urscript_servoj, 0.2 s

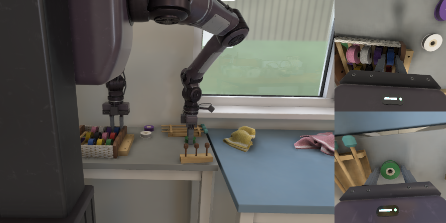R joints 80 44 -121 72 -52 4 33, 509 -334 13, 0 0 -100, -100 2 0, 63. L joints 84 -2 -123 61 -59 10 -23, 519 -5 52, 0 0 -100, -1 -100 0, 27. Torso joints 800. Camera -468 -228 411, 96 0 -27, 0 -100 1
servoj([1.4039, 0.7642, -2.1053, 1.2615, -0.9130, 0.0687, 0.5709]) # right
rq_move(110) # right
servoj([1.4735, -0.0350, -2.1395, 1.0641, -1.0226, 0.1687, -0.4082]) # left
rq_move(192) # left
set_torso([0.800])

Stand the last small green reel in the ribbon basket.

rq_move(188) # right
servoj([1.4737, -0.0350, -2.1391, 1.0643, -1.0215, 0.1690, -0.4084]) # left
rq_move(180) # left
